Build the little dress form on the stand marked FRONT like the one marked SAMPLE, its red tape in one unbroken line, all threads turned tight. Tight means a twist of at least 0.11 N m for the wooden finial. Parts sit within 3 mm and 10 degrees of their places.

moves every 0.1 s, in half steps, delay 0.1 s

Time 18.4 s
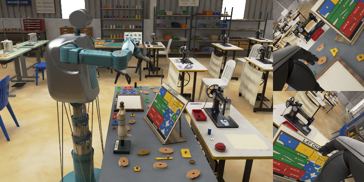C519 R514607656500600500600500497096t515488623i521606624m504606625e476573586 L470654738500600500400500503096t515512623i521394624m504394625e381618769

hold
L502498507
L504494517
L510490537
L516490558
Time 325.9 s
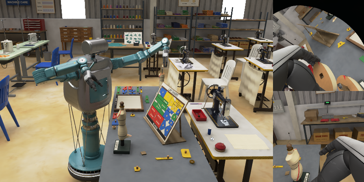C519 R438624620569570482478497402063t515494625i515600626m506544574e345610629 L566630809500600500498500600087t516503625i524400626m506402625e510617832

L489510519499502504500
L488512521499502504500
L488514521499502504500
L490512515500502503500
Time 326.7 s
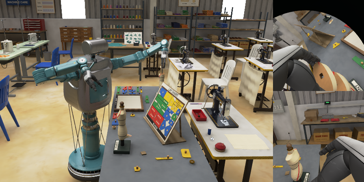C519 R438624620569570482478497402063t515494625i515600626m506544574e345610629 L563634815495600500500500600087t516503625i524400626m506402625e507618836

L500514500
L500516500
L500518500
L500526500
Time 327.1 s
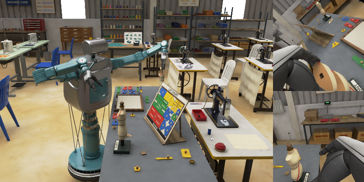C519 R438624620569570482478497402063t515494625i515600626m506544574e345610629 L563637815495600500500500600087t516503625i524400626m506402625e506619838

L502532501
L500540500
L500544500
L499536502
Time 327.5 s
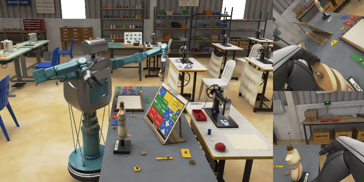C519 R438624620569570482478497402063t515494625i515600626m506544574e345610629 L563645815495600500500500600087t516503625i524400626m506402625e504621841

L500524500t500497501i499500500
L500512500t500499500m500501500
Lt500501500i500499500m500499500
Lt500501500m500498500
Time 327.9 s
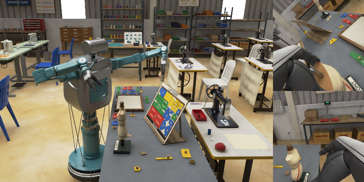C519 R438624620569570482478497402063t515494625i515600626m506544574e345610629 L563649815495600500500500600088t515504625i524400626m506402625e502622843

Lt500502500i501499500m500498500
Lt500502500m500497500
Lt500502500
Lt500503499i500498499m500496500
Li499497499
hold
Lt500502500i500499500
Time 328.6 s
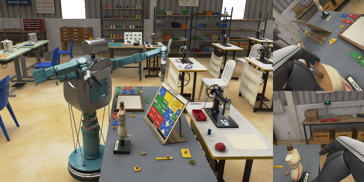C519 R438624620569570482478497402063t515494625i515600626m506544574e345610629 L563649815495600500500500600096t515508624i524398625m506396625e502622843

hold
hold
hold
hold
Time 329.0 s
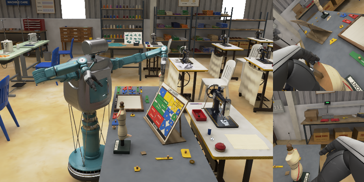C519 R438624620569570482478497402063t515494625i515600626m506544574e345610629 L563649815495600500500500600096t515510624i524397625m506396625e502622843

hold
hold
Re501500498 Le503510497
hold
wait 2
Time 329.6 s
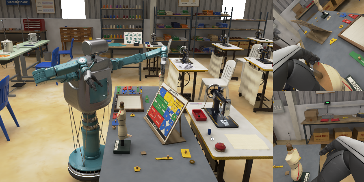C519 R438625620569570482478497402063t515494625i515600626m506544574e345610629 L563649815495600500500500600096t515510624i524397625m506396625e503624842

L500500500
hold
Re502500501 Le509528489
Le511536483
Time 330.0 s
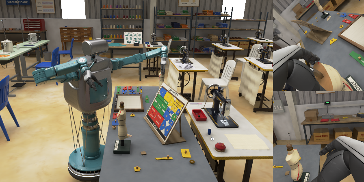C519 R438624620569570482478497402063t515494625i515600626m506544574e345610629 L563649815495600500500500600096t515510624i524397625m506396625e503624842

Le516540482
Le510538485
hold
hold
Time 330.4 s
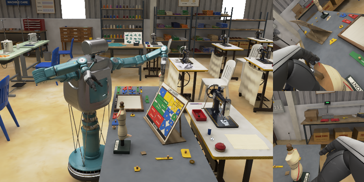C519 R438625620569570482478497402063t515494625i515600626m506544574e344610629 L563649815495600500500500600096t515510624i524397625m506396625e505629839

hold
hold
hold
L503496500
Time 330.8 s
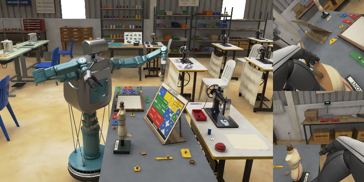C519 R438624620569570482478497402063t515494625i515600626m506544574e344610629 L563649815495600500500500600096t515510624i524397625m506396625e505630839

L506490500
L510480495
L513466490500496500500e518478479
L517446480500486497500e514470483
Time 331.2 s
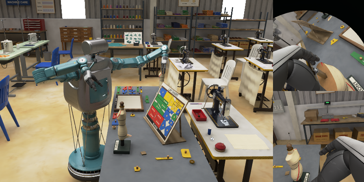C519 R438624620569570482478497402063t515494625i515600626m506544574e344610629 L564646814495600500500500600096t515510624i524397625m506396625e507630836

L517428470501474496500t500496501i500502500m500503500e509470487
L516422456502464494500t500491501i500508500m500508500
L514422446501458493500t500487501i500511500m500512500
L512426437501456493500i500511500m500512500
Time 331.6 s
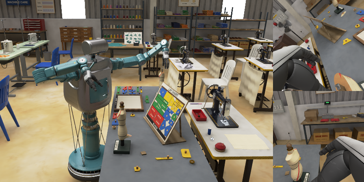C519 R438624620569570482478497402063t515494625i515600626m506544574e344610629 L567633809498600500483500598092t515507624i524401626m506399625e510624833

L510430430502458494500i500512500m500512500
L512438418501460496500i500512500m500512500
L511446410501464496500t500499498i500511500m500512500
L509456400501470496500t500494499i500505500m500506500e522474453
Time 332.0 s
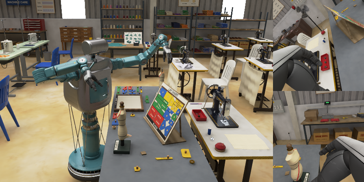C519 R438624620569570482478497403063t515494625i515600626m506544574e344610629 L570617791502600502450500587063t516496625i524418626m506417625e513621826

L507462396500476497500t500491499i500505500m500505500e518476447
L506474400500484497500t499490500m500504500e521478442
L507486409501490498500t500499500m500502500e517484443
L507494433t500496500i500504500m500504500
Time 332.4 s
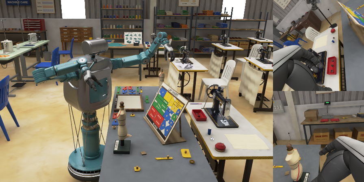C519 R438624620569570482478497403063t515494625i515600626m506544574e344609629 L572610770504600503437500578047t515486624i524424626m506424625e518616814

L504496459t500496500i500501500m500501500
L501498483t500495500
L501500496i500500499m500500499
Li500499500m500499500
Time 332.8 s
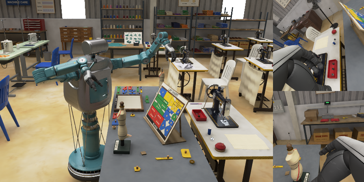C519 R438624620569570482478497402063t515494625i515600626m506544574e344610629 L573609762504600503436500577042t515483625i524426626m506425625e519614808

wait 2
B502497500
B506493500
B511488500
L500500494 B515482500
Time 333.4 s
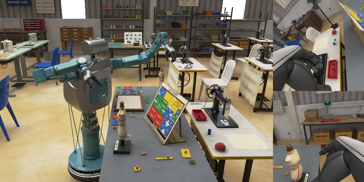C519 R438624618569570482478497402063t515494625i515600626m506544574e344610627 L573609761504600503437500577042t515482625i524425626m506425625e519614806

B520477500
B524473500
B527469500
B530464500
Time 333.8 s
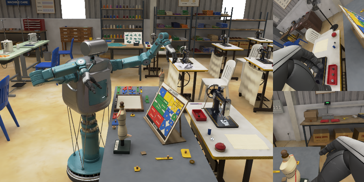C519 R438624606569570482478497403063t515494625i515600626m506544574e345610615 L573609748504600503437500577042t515482625i524425626m506425625e520614793

B534460500
B537457500
B539455500
B542452500
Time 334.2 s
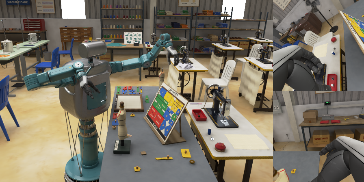C519 R439624583569570482478497402063t515494625i515600626m506544574e346610592 L573609726504600503437500577042t515482625i524425626m506425625e521614771

B544449500
B545447500
B546447500
B547446501
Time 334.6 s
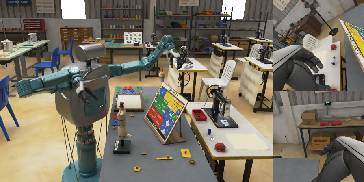C519 R440624554569570482478497402063t515494625i515600626m506544574e346610563 L574609696504600503437500577042t515482625i524425626m506425625e521614742

B547445501
B547445500
B546446500
B545447500
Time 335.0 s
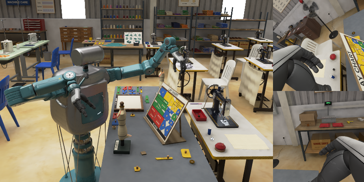C519 R441624522569570482478497402063t515494625i515600626m506544574e348610531 L575609665504600503436500577042t515482625i524425626m506425625e522614711

B544449500
B543451500
B540454500
B537457500
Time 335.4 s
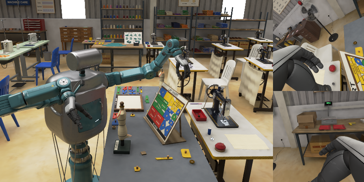C519 R442624493569570482478497402063t515494625i515600626m506544574e349610502 L576609635504600503436500577042t515482625i524425626m506425625e523614681

B535460500
B532463500
B528467500
B524472500
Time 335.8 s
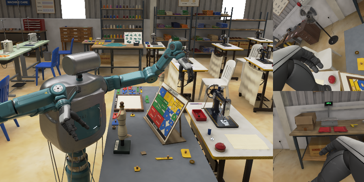C519 R443624469569570483478497402063t515494625i515600626m506544574e349610478 L577609612504600503436500577042t515482625i524425626m506425625e524614657

B520477500
B516481500
B512486500
B508491500
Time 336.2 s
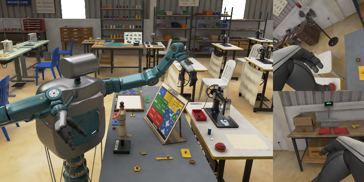C519 R443624455569570483478497402063t515494625i515600626m506544574e350610464 L578609597504600503436500577042t515482625i524425626m506425625e525614643

hold
hold
hold
hold
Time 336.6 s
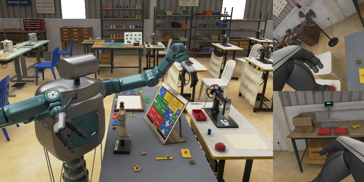C519 R444624452569570483478497402063t515494625i515600626m506544574e350610461 L578609595504600503436500577042t515482625i524425626m506425625e525614640

hold
hold
hold
L501510493
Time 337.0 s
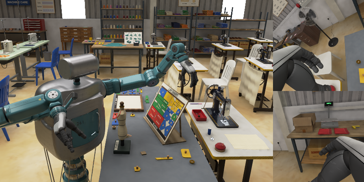C519 R443624452569570482478497402063t515494625i515600626m506544574e350610461 L578609595504600503436500577042t515482625i524425626m506425625e525614640

L501522483
L504542467500496500500
L505562454500492500500
L507578446501484498500
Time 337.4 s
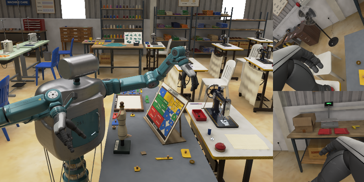C519 R443624452569570482478497402063t515494625i515600626m506544574e350610461 L578616590504600503435500576042t515482625i524425626m506425625e525617640

L508586441501478498500
L505592441500474500500
L505592444500470500500
L506592447501468498500
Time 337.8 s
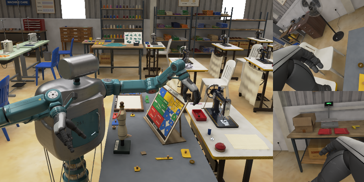C519 R443624452569570482478497402063t515494625i515600626m506544574e350610461 L579634578503600505423499564042t515482625i524425626m506425625e526627638

L507592448501466498500
L507594451498464499500
L506594456498462499500e499536470
L505594457498464499500e499534465
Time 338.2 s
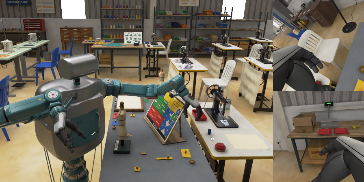C519 R443624452569570482478497402063t515494625i515600626m506544574e350610461 L581654567503600506409500542042t515482625i524425626m506425625e526636633

L505596457497464500500e495536459
L505598460497464500500
L503600463497466500500
L501602464494470500500
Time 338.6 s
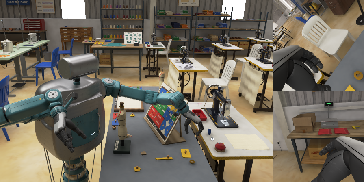C519 R443624452569570482478497402063t515494625i515600626m506544574e350609461 L582675558501600505401500517042t515482625i524425626m506425625e525644624

L502600467493474499500
L502594473494480500500
L503582479496486499500
L502560486
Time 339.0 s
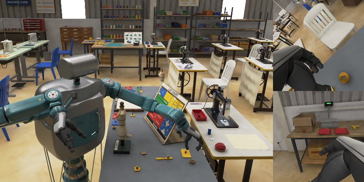C519 R444624452569570482478497402063t515494625i515600626m506544574e350609461 L582695552499600501400499499042t515482625i524425626m506425625e522653616

L500538494498498499500
L500516497
L500506500
hold
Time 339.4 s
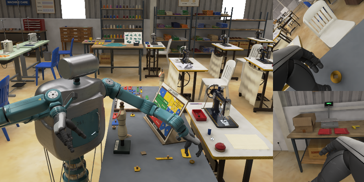C519 R444624452569570482478497402063t515494625i515600626m506544574e350609461 L582702550500600500400500497042t515482625i524425626m506425625e520656613

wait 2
Lt500503501i499495501m500504498
Lt500510501i497486501m499517488
Lt500521500i496476500m499530468
Lt500524498i495479498m500525459
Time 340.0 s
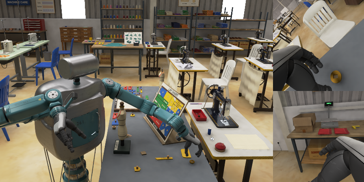C519 R443624452569570482478497402063t515494625i515600626m506544574e350609461 L582702550500600500400500497046t515486625i523419627m506432621e520656613

Lt501516499i495488498m501513468
Lt500508499i495493498
Lt500505499m500502493
Lm500500495
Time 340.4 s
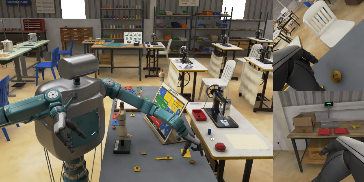C519 R443624452569570482478497402063t515494625i515600626m506544574e350609461 L582702550500600500400500497067t516509624i517396625m506457580e520656613

Lt500503499
hold
Lt500498501i500504501
Lt500492501i500509501
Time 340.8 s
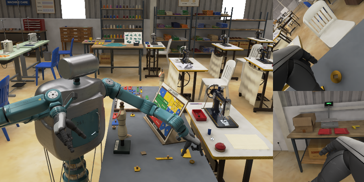C519 R443624452569570482478497402063t515494625i515600626m506544574e350609461 L582702550500600500400500497070t515512623i515397625m506457575e520656613

Lt500489501i500512500
Lt500487501i500506499
Li500503497
Li500506490
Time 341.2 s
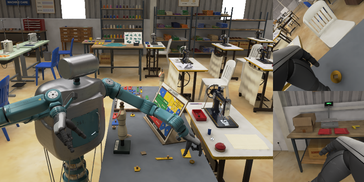C519 R443624452569570482478497402063t515494625i515600626m506544574e350609461 L582702550500600500400500497050t515499627i515410626m506457575e520656613

Lt500499497i501511482
Lt500495493i501510485
Lt500490485i500502492
Lt500490484i500503498
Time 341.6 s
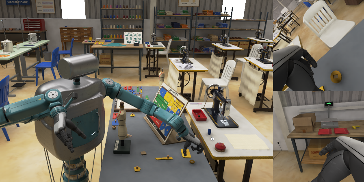C519 R443624452569570482478497402063t515494625i515600626m506544574e350609461 L582702550500600500400500497038t516492621i516423609m506457575e520656613

Lt500492490i500499499
Lt499500503i500504499m500500498
Lt500501500i500501500m500500499
Li500499500
Lt500497496i500501499m500500499
Lt500496498i500503499m500500497
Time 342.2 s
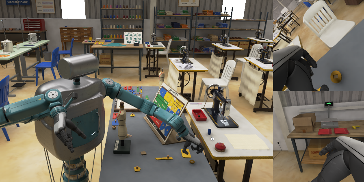C519 R443624452569570482478497402063t515494625i515600626m506544574e350609461 L582702550500600500400500497030t516485609i516424608m506457574e520656613

hold
Lt501499498i500499501m500500502
L500500497t500501499i500501500m500500502
L498504493t500500499i500498501m500500503
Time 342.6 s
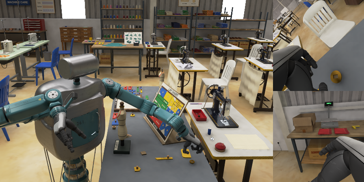C519 R443624452569570482478497402063t515494625i515600626m506544574e350609461 L582702550500600500400500497025t516482607i516426607m506457573e520656613

L499510486
L498520480500498500500
L498528477
L497534485
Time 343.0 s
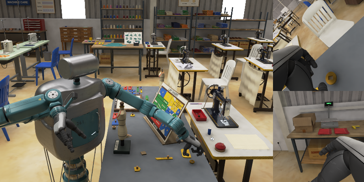C519 R443624452569570482478497402063t515494625i515600626m506544574e350609461 L582705547500600500400500497026t516481607i516424608m506457574e519657610

L499536492
L498530496
L498522499
hold
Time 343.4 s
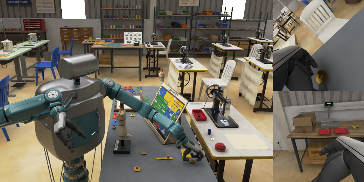C519 R444624452569570482478497402063t515494625i515600626m506544574e350609461 L582712545500600500400500496026t516481607i516424608m506457574e517659606

L500504500
hold
Lt501495500i501505500
hold
Li500505500
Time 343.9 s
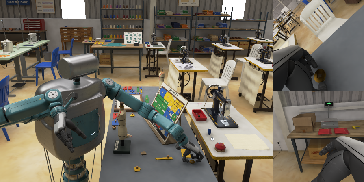C519 R444624452569570482478497402063t515494625i515600626m506544574e350609461 L582713545500600500400500496022t517479607i517427608m506457574e517660606

Li500505500
Li500505500
Lt500498500i501505500
Lt500497500i501505500
